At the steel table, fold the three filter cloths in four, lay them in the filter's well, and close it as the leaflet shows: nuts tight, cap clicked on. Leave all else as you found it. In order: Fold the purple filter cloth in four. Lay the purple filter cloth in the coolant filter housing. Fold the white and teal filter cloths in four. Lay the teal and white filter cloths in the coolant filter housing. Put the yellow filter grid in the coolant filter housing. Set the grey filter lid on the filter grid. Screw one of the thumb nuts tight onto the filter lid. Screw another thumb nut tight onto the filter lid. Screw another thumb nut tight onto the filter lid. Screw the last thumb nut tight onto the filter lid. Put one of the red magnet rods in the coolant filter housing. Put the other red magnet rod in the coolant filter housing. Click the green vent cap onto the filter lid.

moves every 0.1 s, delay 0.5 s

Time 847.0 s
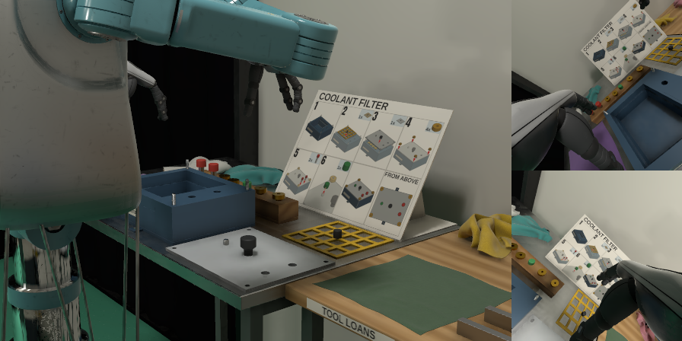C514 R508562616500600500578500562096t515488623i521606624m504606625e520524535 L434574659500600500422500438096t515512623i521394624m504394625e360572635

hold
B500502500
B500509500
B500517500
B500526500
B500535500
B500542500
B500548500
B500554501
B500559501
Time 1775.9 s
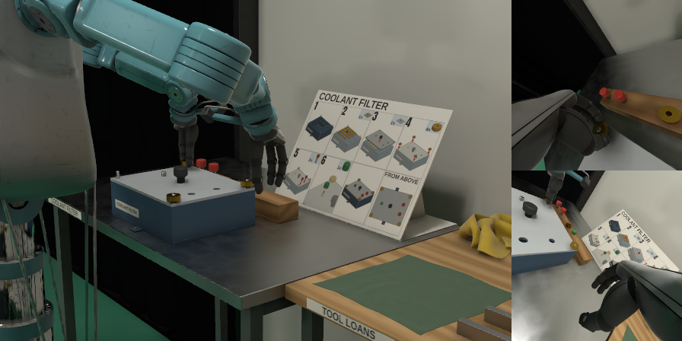C514 R506594590500600500546500589049t516515624i523579625m506579625e486528498 L458604682500600500517500402021t515470623i524434625m505433625e400534684

L501499500500520499500t503472489i498513496m501515494e489491512
L501499500499519499500t503473490i498512496m501514494
L501500500499519500500t503474491m501513495
L501499500500520500500t503476491i498511497
L501499500500520500500t503477492i498510497m499512496
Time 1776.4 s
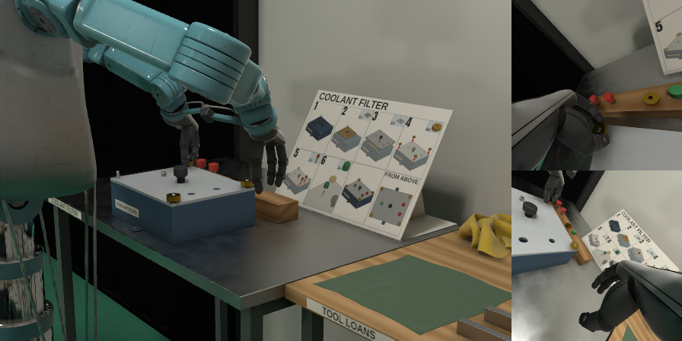C514 R506594590500600500546500589049t516515624i523579625m506579625e486528498 L458604682499600500481500402020t515470624i524436625m505434625e394532690

L501500500500520499500i498509497e489491509
L501500500500519499500t503478493m499511496
L501499500499519500500t502479493i498508497
L501499501499520500500m500510496
L501500500500520500500
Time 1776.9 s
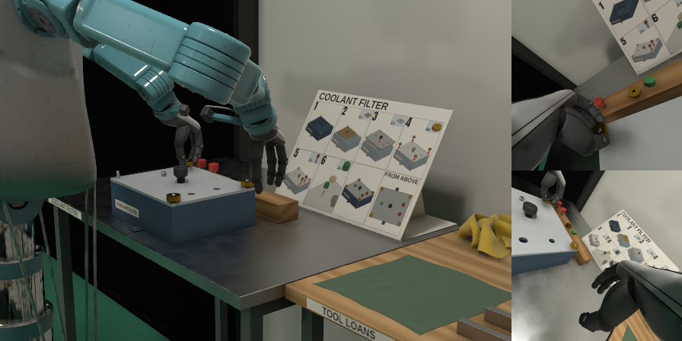C514 R506594590500600500546500589049t516515624i523579625m506579625e486528498 L458604682499600500450499413021t514471624i525436625m507434625e388528696

L501499500500520499500t502477493i498509498
L501499501499519499500
L501500501499519500500e494489505
L501500501500519500500
L502499501500513500500t502478493i499509497
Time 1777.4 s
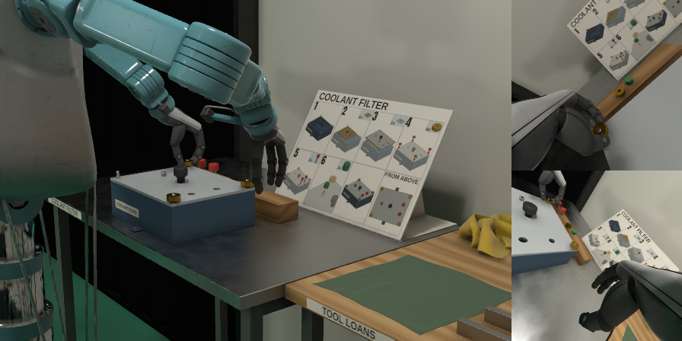C514 R506594590500600500546500589049t516515624i523579625m506579625e486528498 L458604682499600500420499440021t515471624i524436625m506434625e382524700

hold
L502500500500501500500t502480493i499508497
Lm500508497
hold
Lt501478493m500509497
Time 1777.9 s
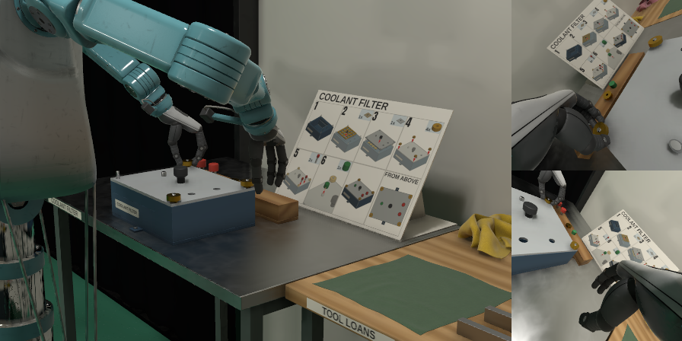C514 R506594590500600500546500589049t516515624i523579625m506579625e486528498 L458604682500600500404499470021t515471624i523436625m506434625e378520703

Lt501476492i498509497m500510496
hold
L501499500500505499500
L500499499500511499500
L500499499499514500500
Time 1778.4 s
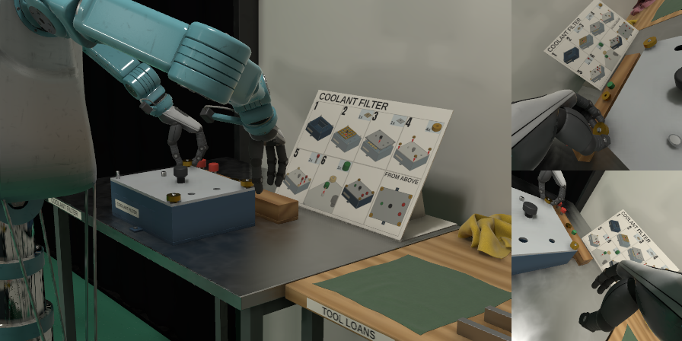C514 R506594590500600500546500589049t516515624i523579625m506579625e486528498 L458604682499600500404499473021t515472624i524436625m506434625e378519703

L500500499499516500500
L501500499500516500500t501481494i499507498m501508497
L501499500500515500500
L501499500500510500500t502478493i499509498m501510497
Lt502476492i499510497m500511496
L501500499500501500500
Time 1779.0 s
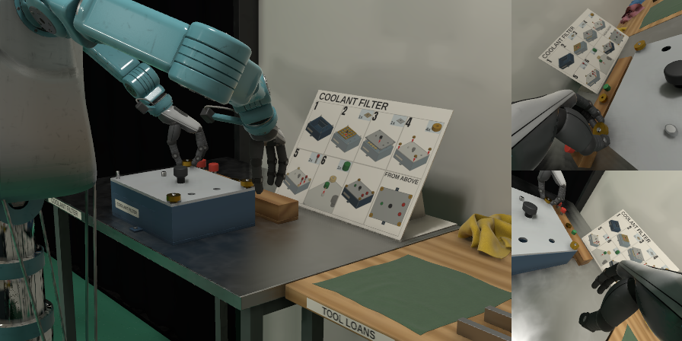C514 R506594590500600500546500589049t516515624i523579625m506579625e486528498 L457604681500600500401500486021t515471624i523436625m505434625e377517704

Lt502477492
Lt502478493i498509497m500510496
L500500499499505500500e503496499
L500500499499511500500e511488496
L500500498500513500500e517483493
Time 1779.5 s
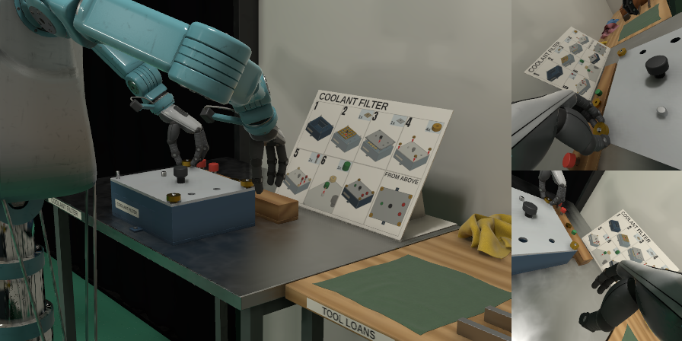C514 R506594590500600500546500589049t516515624i523579625m506579625e486528498 L457604682500600500400500507021t515471624i524436625m507434625e379512703

L501500499500510500500e515485493
L502500500501508500500e500503500
L501500500500509500500e486520506
L500500500499512500500e481527507
L500500500499513500500
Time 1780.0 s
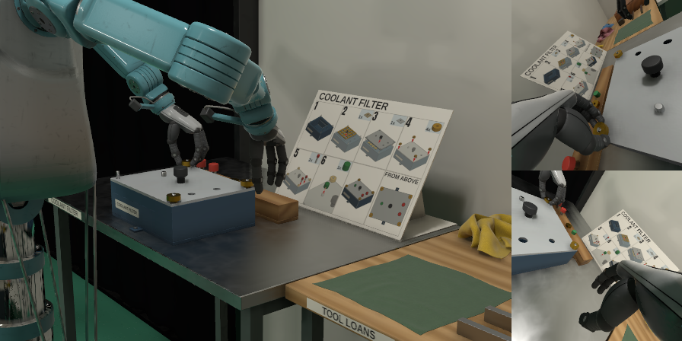C514 R506594590500600500546500589049t516515624i523579625m506579625e486528498 L457604682500600499401500512021t515471624i524436625m506434625e381510703

L500499499500509500500t499477492
L500499499500504500500
hold
hold
L500500499500506500500
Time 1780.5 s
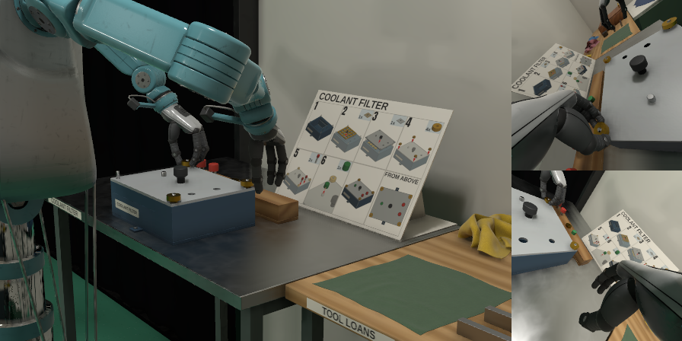C514 R506594590500600500546500589049t516515624i523579625m506579625e486528498 L457604682500600500406500533021t517472624i523436625m507435625e380513703

L500500500500513500500
L500500500500516500500
L500500500500516500500t497477492i499509497
L500499500499516500500
L500499500499515500500
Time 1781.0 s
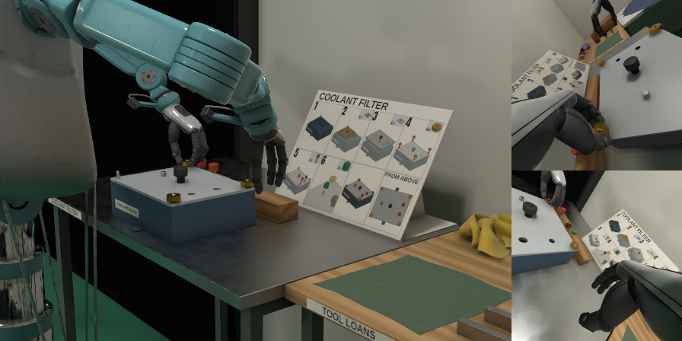C514 R506594590500600500546500589049t516515624i523579625m506579625e486528498 L457604682500600500409500541021t517472624i523436625m507434625e378516704

L500499499500510500500
hold
L501499500
Lt495477491
L501500500500501500500
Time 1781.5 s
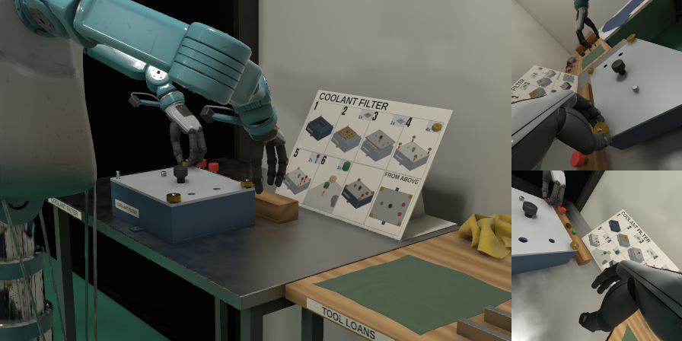C514 R506594590500600500546500589049t516515624i523579625m506579625e486528498 L457604682500600500422500563021t518471624i523435625m507434625e377524702

L501500501500507500500
L501499501500513500500
L502499501500515500500
L502499501500516500500t494477492m499511496e514503492
L502499501500516499500
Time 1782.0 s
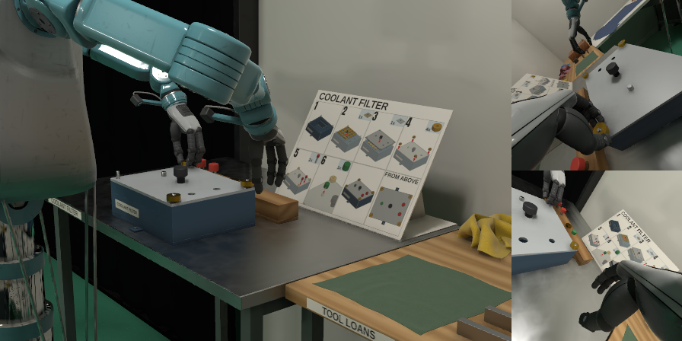C514 R506594590500600500546500589049t516515624i523579625m506579625e486528498 L457604682499600500428500569021t518471624i524436625m507434625e378526702

L502499500500515500500t493477491i499510497
L502499500500510500500t492477491
hold
Lt491478492i499508498
hold
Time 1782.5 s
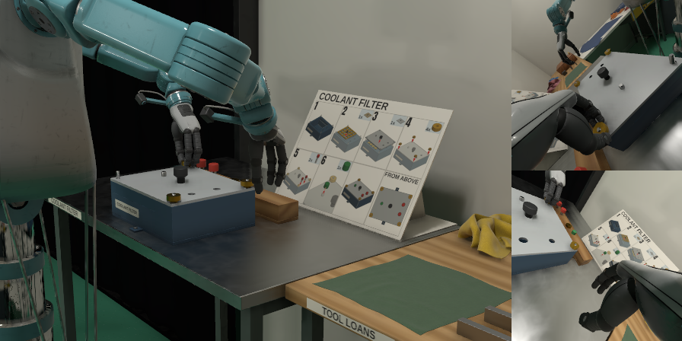C514 R506594590500600500546500589049t516515624i523579625m506579625e486528498 L457604682499600499444500583020t519470624i524436625m506434625e382528699

L503499500501501500500t490479492
L503499501501507500500
L503500501501513500500t489480492i499507498m501510496
L503500501500516500500
L503499500500516500500
L503500500500516500500
L503500500501516500500
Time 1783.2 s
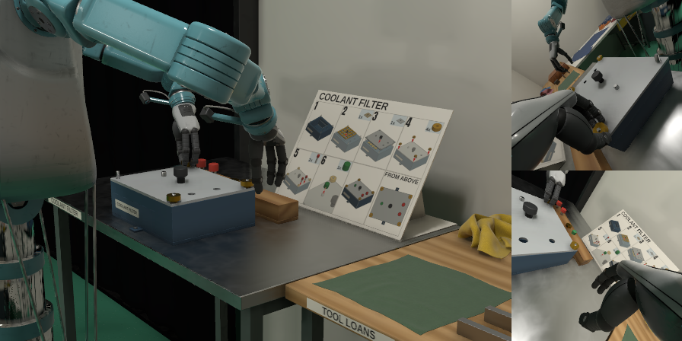C514 R506594590500600500546500589049t516515624i523579625m506579625e486528498 L457604682500600499456501590019t519470624i524436625m505434625e385529697

L501500499501511500500
hold
Lt504480494i497512497m500509497
Lt506481495
Lt505485497i498509498m500507498
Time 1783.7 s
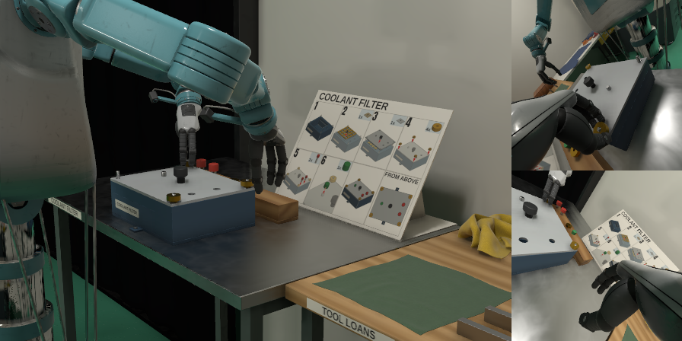C514 R506594590500600500546500589049t516515624i523579625m506579625e486528498 L457604683500600499480501598021t515470624i525435625m506434625e393531691

Lt501495499i500503499m500502499
Lt499500500i500499500m500499500
Lt499500499i500498500m500498500
Lt499501499i500498500m500498500
Lt500502499i500497499m500498499
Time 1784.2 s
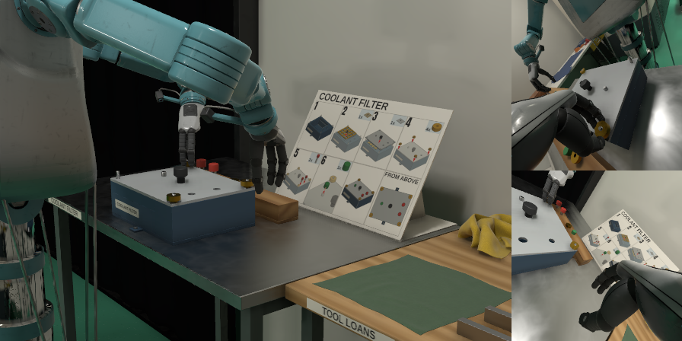C514 R506594590500600500546500589049t516515624i523579625m506579625e486527498 L458604682500600499489501599018t506469623i525435625m506436625e397531689

Lt501506500i500494500m500495500
Lt505513501i499489500m500488500
Lt507511501
Lt506508501m500493500
Lt504503501
hold
Lt502500500
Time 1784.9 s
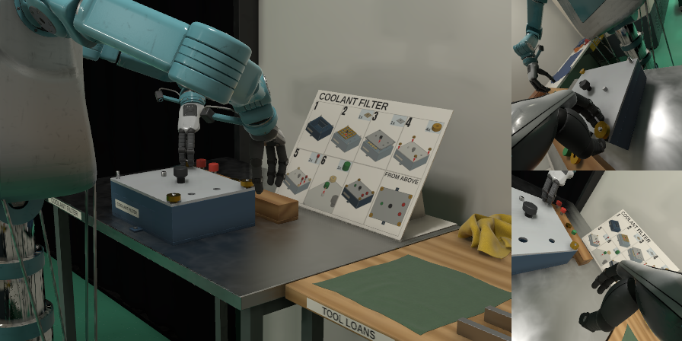C514 R506594590500600500546500589049t516515624i523579625m506579625e486528498 L458604682500600500490500599027t506473623i525431625m506432625e396531689

L501499499
L502498498500498500500t501500500
L502498499500486500500e487495513
L501499500500474500500
L499499500500468500500
L499499500499467500500
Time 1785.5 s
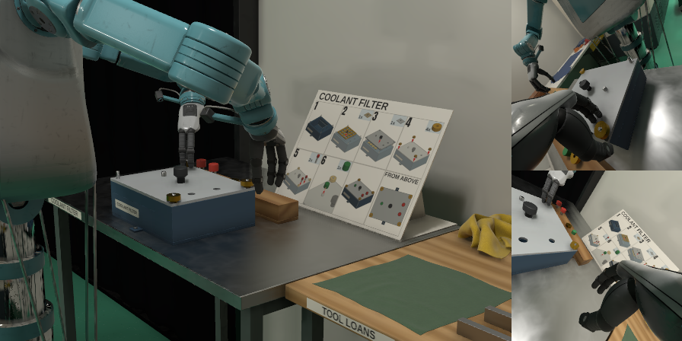C514 R506594590500600500546500589049t516515624i523579625m506579625e486527498 L458604682500600500490500599048t514485624i524421625m506421625e396531689

L500499500499467500500e473490518
L500500500500467500500
L500500500500467500500
L500500500500468499500e493476508
L500500500500474499500
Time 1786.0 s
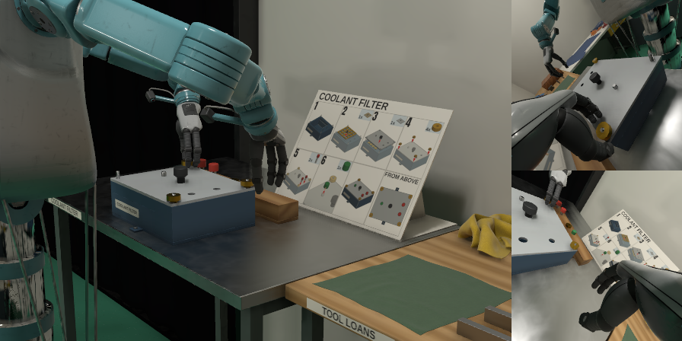C514 R506594590500600500546500589049t516515624i523579625m506579625e486528498 L458604682499600500465500594048t515485624i524421625m506421625e387529696

L500499500499480500500
L500500499499483500500e509479499
L500500500500485500500e509483498
L499500499500490500500
hold
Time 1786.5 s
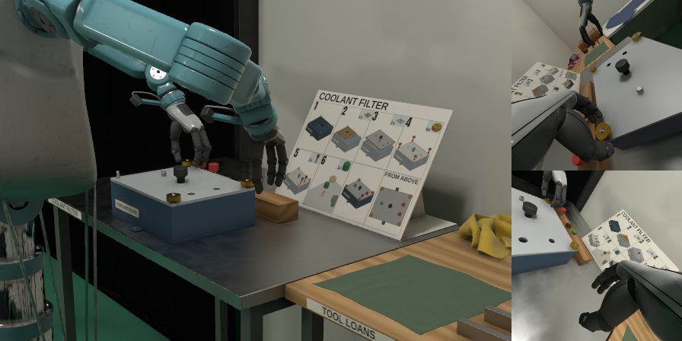C514 R506594590500600500546500589049t516515624i523579625m506579625e486528498 L458604682499600500418499557048t515485624i524421625m506421625e378521703

Le495505502
L500500500
hold
hold
Lt500498500i499502500m500502500
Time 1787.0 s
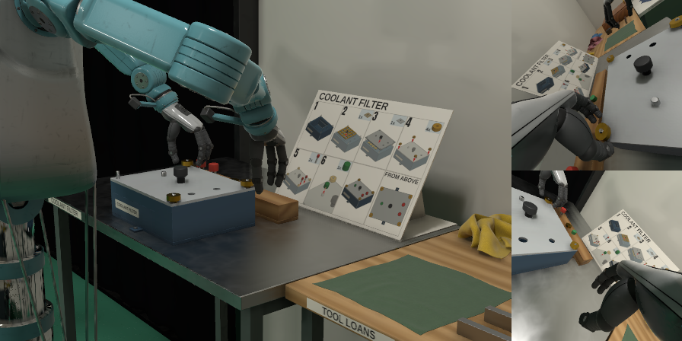C514 R506594590500600500546500589049t516515624i523579625m506579625e486527498 L458604682500600500403500526048t515485624i524421625m506421625e381511703

Lt500493500i499507500m500507500
Lt500488500i500512500m500512500
Lt500489500i500512500m500512500
Lt500490500i500510500m500507500
Lt500502500m500505500
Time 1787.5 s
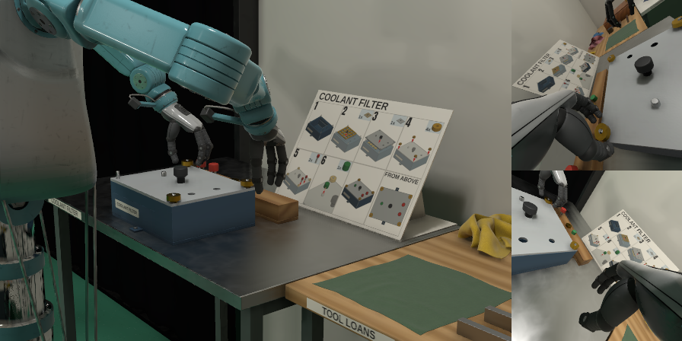C514 R506594590500600500546500589049t516515624i523579625m506579625e486528498 L458604682500600500403500525048t515485624i524421625m506421625e379512704

Lt501495499i500502499m500502499
Lt502482494i499506497m499508496
Lt503470489i498511495m499512494
Lt503469488i498513496m499513494
Lt503469488i498514496m500514494
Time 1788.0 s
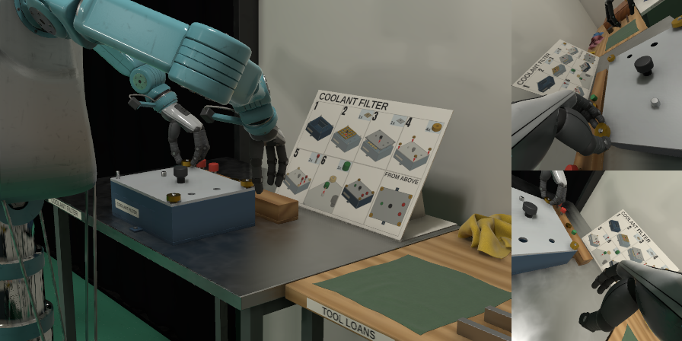C514 R506594590500600500546500589049t516515624i523579625m506579625e486528498 L458604682500600500403500525025t515474625i524435626m506434626e379512704

Lm500515494
Lm500514494
Lt503473490i498512496m499512495
L500500499500504500500t502476492i498510497m500511496e502499499
L499500499500510500500t502478493i498509497m500510496e499505500
L499500499500513500500t502480493
L499500499500514500500t500481494i499508497m500509497
L499500499500510500500
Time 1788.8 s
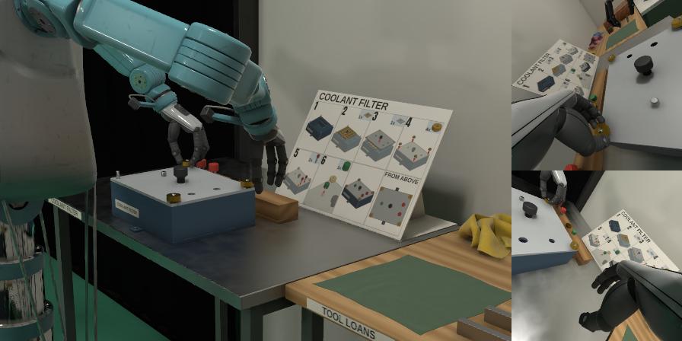C514 R506594590500600500546500589049t516515624i523579625m506579625e486528498 L458604682500600500403500525021t515472624i524437625m506436625e379512704

L499500498499505500500t498480494i499510497
Lt497479493i498511497m500510496
Lt497478493
L499500499
L499500499501505500500
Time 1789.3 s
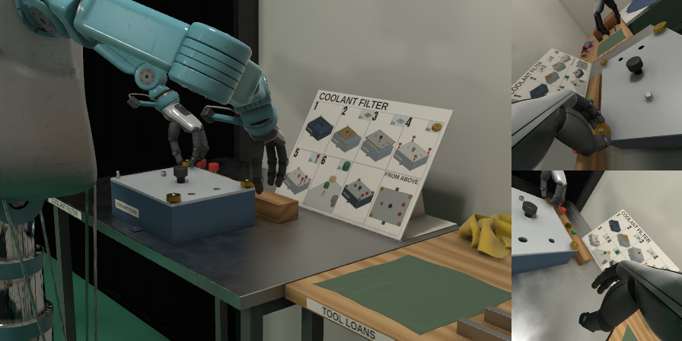C514 R506594590500600500546500589049t516515624i523579625m506579625e486528498 L458604682500600500408500540021t518472624i524436625m506436625e377516704

L498500499500511500500
L498500500500514500500
L499500501500514500500
L500500501500510500500t496480493i499508497m499512495
hold
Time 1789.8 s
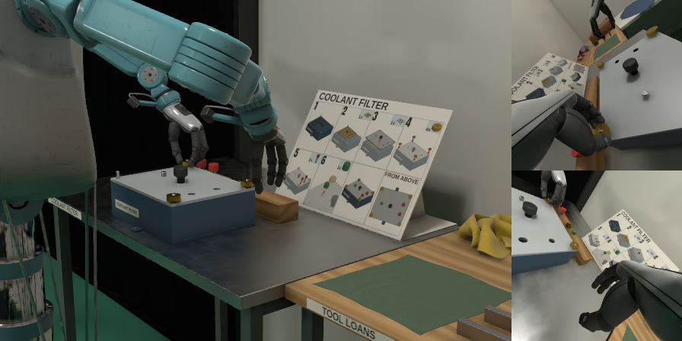C514 R506594590500600500546500589049t516515624i523579625m506579625e486528498 L458604682500600499410500544021t517472624i523436625m506436625e377518704

Lt494481494m500511496
hold
Lt494480493i499509497m500512495
L500500501500505500500
L500500501500511500500
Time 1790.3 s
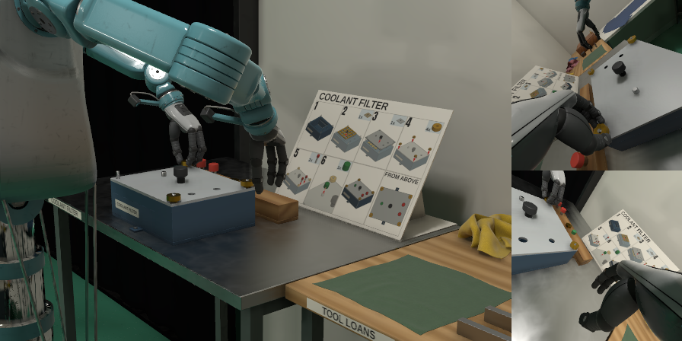C514 R506594590500600500546500589049t516515624i523579625m506579625e486528498 L457604681500600499420500560020t518471624i523437625m506435625e376524703

L500500501500514500500
L500500501500515500500t492480493m501512495
L500500501500510500500
L500500501500505500500
Lt491480493i499506499m500513495
hold
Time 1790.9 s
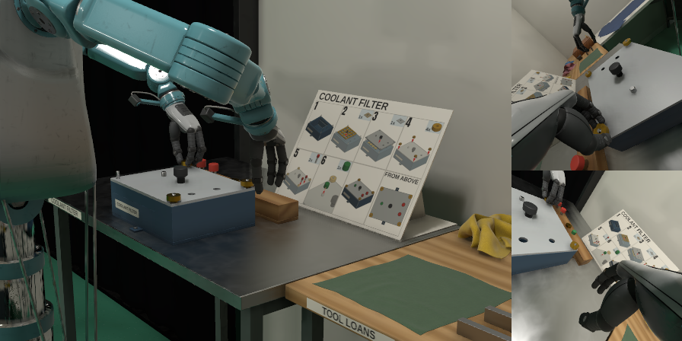C514 R506594589500600500546500589049t516515624i523579625m506579625e486528498 L457604681500600499426501567019t519471624i524438625m505435625e377525702

Lt491482493i499504499
L503500503501504500500
L503500504501510500500t490484494i499502499m499512495e510500495
L503500504501514499500t490485494e513501494
L503499504500514499500t490485495
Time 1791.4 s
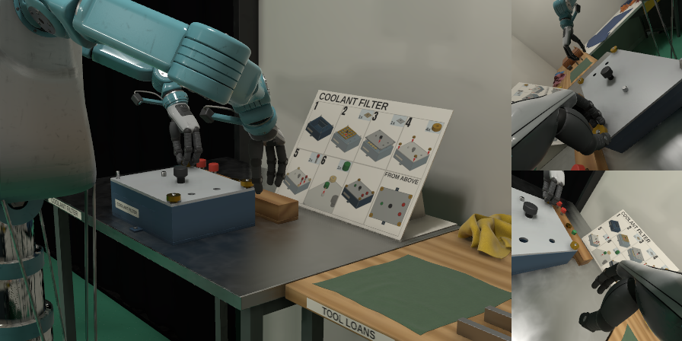C514 R506594589500600500546500589049t516515624i523579625m506579625e486528498 L456604681499600499436501577017t518470624i524440624m507434625e379528701

L504499503500510499500i500504499m500513495
Lt490483494
hold
hold
L502498502
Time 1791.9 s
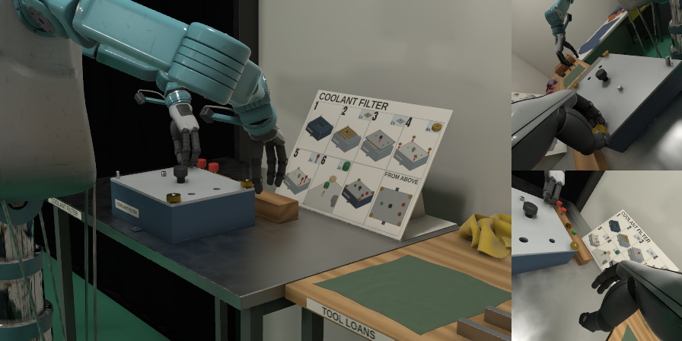C514 R506594589500600500546500589049t516515624i523579625m506579625e486528498 L456604681499600499448500585018t518470623i523439624m506434625e382528699

L502497502
Lt493484494
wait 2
Lt497492498i499503499m500507498
Lt501500500i500501500m500501500
Lt500501500i500499500m500499500
L502498501t500501500i500498500m500498500
Lt499502500i500498500
Lt499503500i500498500m500498500
Lt500509500i500490500m500493499
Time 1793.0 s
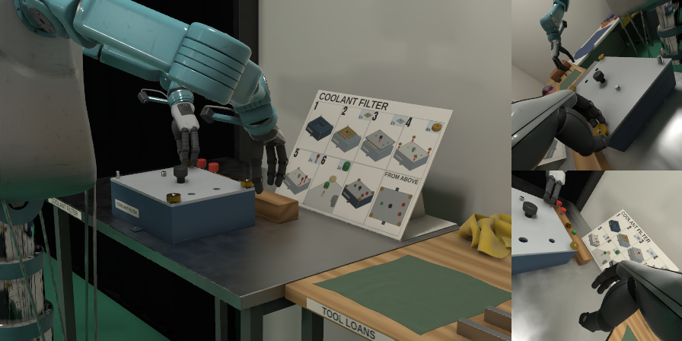C514 R506594590500600500546500589049t516515624i523579625m506579625e486528498 L456604682500600499453501588021t514471624i525438625m506433626e384528698

Lt500511500i500485499m500490499
Li499488499m500493499
Li499495500
Lt501502500
hold
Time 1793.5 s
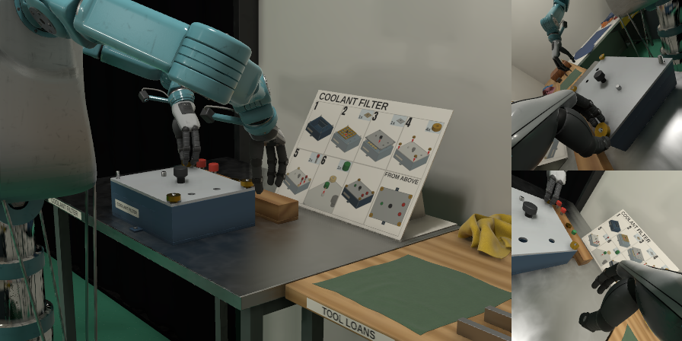C514 R506594590500600500546500589049t516515624i523579625m506579625e486528498 L457603682500600499453501588027t514474624i525434626m506430626e384528698

L500500500500496500500
L501499499500488500500
L501498500500487500500
hold
hold
L500500500500500500500
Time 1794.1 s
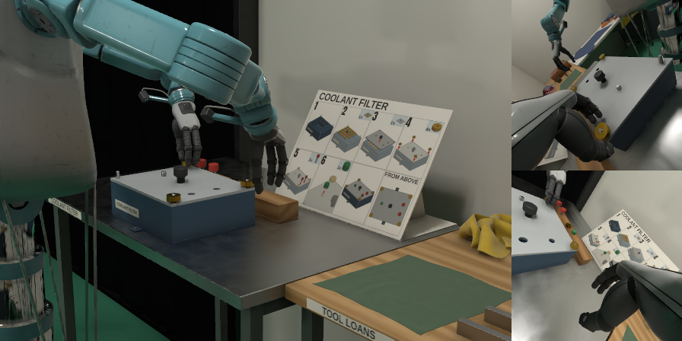C514 R506594590500600500546500589049t516515624i523579625m506579625e486528498 L457603682500600499453501588048t515485624i524421625m506422625e384528698

hold
L500500500
L501497500500496500500t500498500i499501500m500501500
L501493500501489501500t500492500i499504500m500503500
L500490500501484501500t500497500i500501500m500501500e490484508
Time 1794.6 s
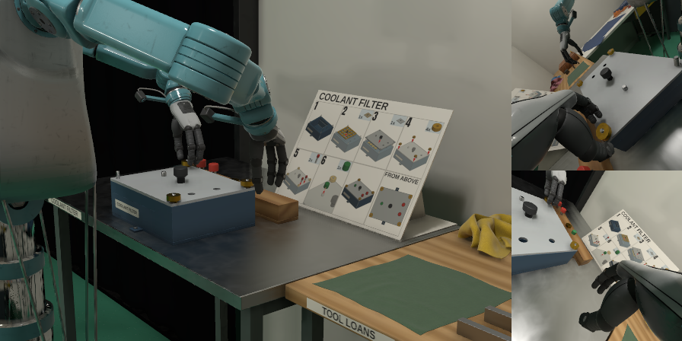C514 R506594590500600500546500589049t516515624i523579625m506579625e486528498 L457603682500600499442501581048t515485624i524421625m506422625e381527700

L501490499500483500500t500492499i500504499m500504499e491484508
L503493500500484499500t500502500i501500500m500500501e493486506
L506496500500484500500m500499500
L511497500500484500500i500499501
L516499498500484500500m500499500
L519499498500483500500
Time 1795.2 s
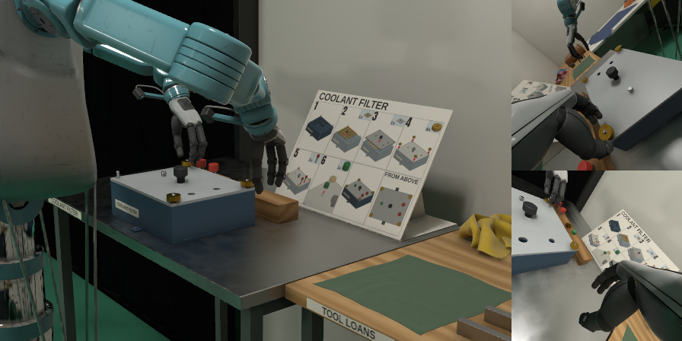C514 R506594590500600500546500589049t516515624i523579625m506579625e486528498 L458601682499600500433499575043t515481624i524424625m506423625e378524702

L521499498500483500500
L521499498500483500500
L520499498500484500500e520488490
L519500497500484500500e518493490
L518502497500483500500e514500491
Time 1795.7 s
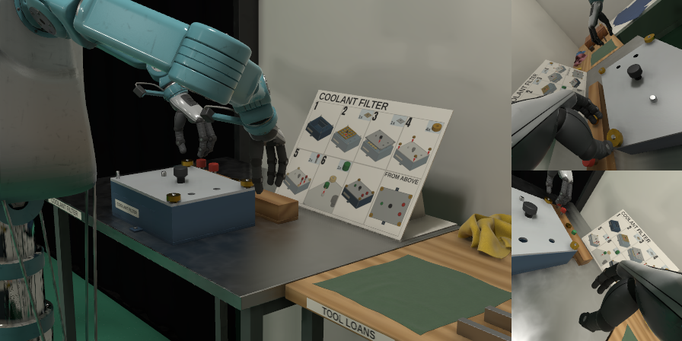C514 R506594590500600500546500589049t516515624i523579625m506579625e486528498 L462598682499600500413499548043t515482624i524424626m506423625e379517703

L516504497500483500500e511506492
L516504497500483500500
L516506497501483500500
L516507497501483499500
L513508498500483499500
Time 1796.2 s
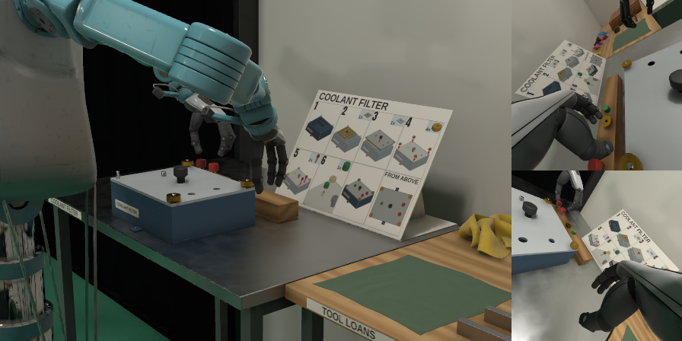C514 R506594590500600500546500589049t516515624i523579625m506579625e486528498 L473597681499600500402499520043t515482624i524424626m507423625e390511698

L510509498500484499500
L508509498500484500500
L506510498500485500500
L504512498500486500500
L502514499501486500500
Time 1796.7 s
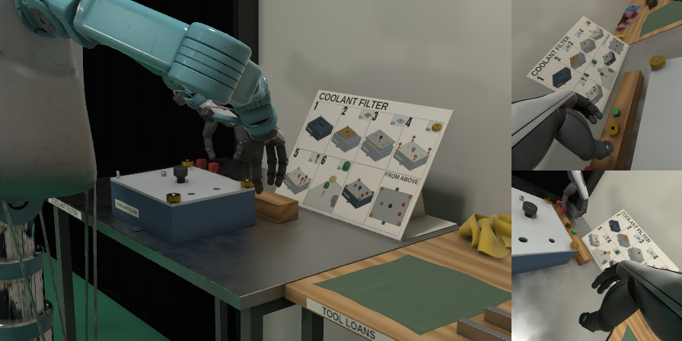C514 R506594590500600500546500589049t516515624i523579625m506579625e486528498 L482600679499600500401499489043t515482624i524424626m507423625e396516693

L501511500501489500500
L500506499
L500501500
L500500500500500500500
hold
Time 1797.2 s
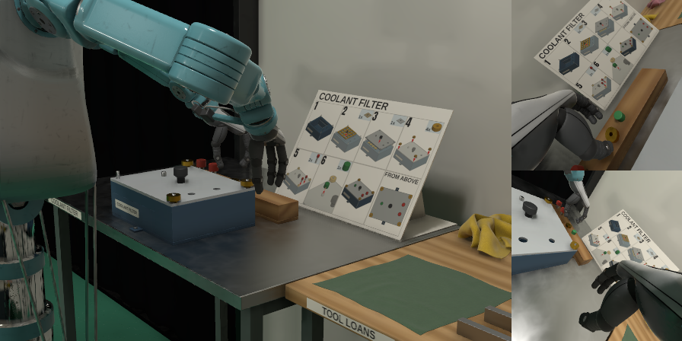C514 R506594590500600500546500589049t516515624i523579625m506579625e486528498 L485605678499600500407499464043t515482624i524424626m507423625e401524688

L500503500e502499498
L500510500e503503496
L500514500
L500514499
L500510500m500501500
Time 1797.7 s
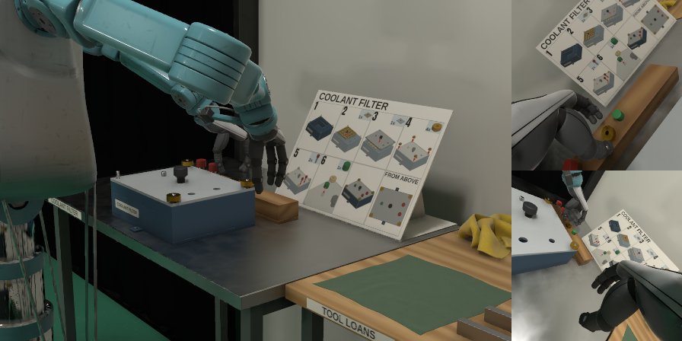C514 R506594590500600500546500589049t516515624i523579625m506579625e486528498 L486608678499600500412500452043t515482624i524424626m507423625e402526686

L500508501
L500505500
hold
hold
L500500500i500501500
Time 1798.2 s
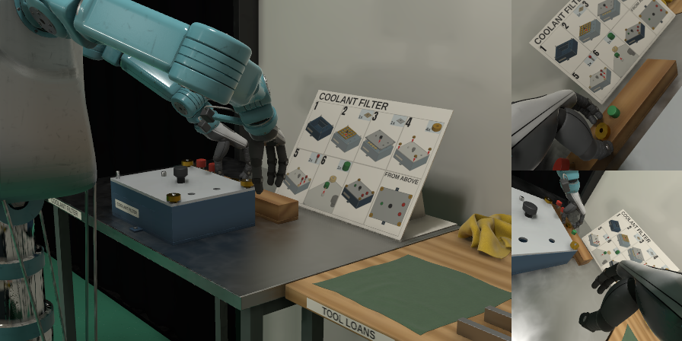C514 R506594590500600500546500589049t516515624i523579625m506579625e486528498 L486614678499600500412499453043t515482624i524424626m507423625e403529684

hold
Lt500498501i500504500m500503500
Lt500492501i500509500m500509500
Lt500488500i500512500m500512500
Lt500489500i500507500m500507500
Lt500494499i500505499m500506499
Li500503499m500503499
Lt501489497i499507498m500506498
